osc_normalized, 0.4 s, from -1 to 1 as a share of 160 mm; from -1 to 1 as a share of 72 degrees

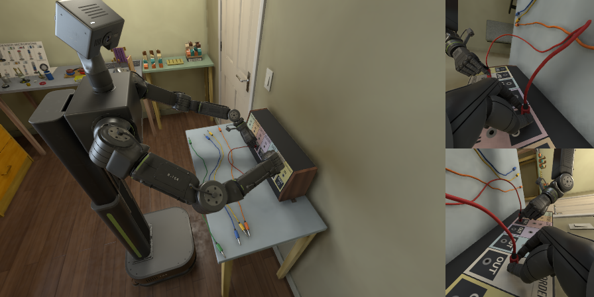R 658 -137 146, 60 8 -80, -11 99 2, 2, tips 17 29 104, 13 48 106, 5 38 52, -9 36 47, -18 35 43. L 649 65 90, 60 -10 -80, 12 99 -3, 1, tips 19 -29 104, 14 -48 104, 5 -38 53, -9 -36 47, -18 -35 43. Base. Camera 238 -688 851, 21 70 -68, 96 -28 1

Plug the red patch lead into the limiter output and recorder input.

[0.015, 0.002, 0.004, 0.000, 0.000, 0.000, 1.00, 0.000, 0.000, 0.000, 0.000, 0.000, 0.000, 0.000, 0.000, 0.000, 0.000, 0.000, 0.000, 0.000, 0.000, 0.000, 0.031, -0.001, -0.003, 0.000, 0.000, 0.000, 1.00, 0.000, 0.000, 0.000, 0.000, 0.000, 0.000, 0.000, 0.000, 0.000, 0.000, 0.000, 0.000, 0.000, 0.000, 0.000, 0.000, 0.000, 0.000]
